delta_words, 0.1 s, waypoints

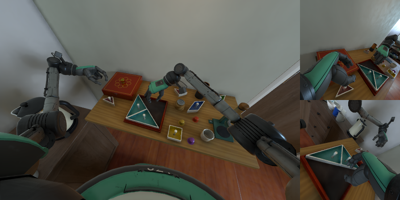R 19 448 372, -12 99 3, -98 -11 -13, 28, tips 15 26 124, 24 69 126, 7 69 126, -10 41 66, -22 40 59. L -274 370 450, 70 57 -42, -51 0 -86, 30, tips 15 -24 124, 23 -69 125, 7 -69 126, -10 -41 66, -21 -39 59. Base. Head 8 48. Camera 543, 0 77 64, 100 1 0

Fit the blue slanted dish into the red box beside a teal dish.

R right 143 down 1 away 4 tipnear 1 ccw 3 tipright 4 open 1t500500500i500500500l500500500 L near 1 tipaway 0 open 1t500500500i500500500m500501500r500500499l500500499 B500500500 E505499
